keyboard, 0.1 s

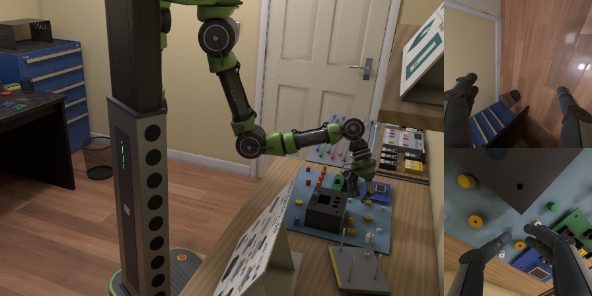R 498 713 1222, 8 99 9, -41 -5 91, 20, tips 0 -19 145, 12 18 146, -12 18 146. L -416 854 2118, 18 74 65, -26 67 -69, 126, tips 0 75 145, 12 -74 147, -12 -74 147. Base. Camera 1620, 1 41 91, 100 -3 0

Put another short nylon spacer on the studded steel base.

R> a2 w8 x1
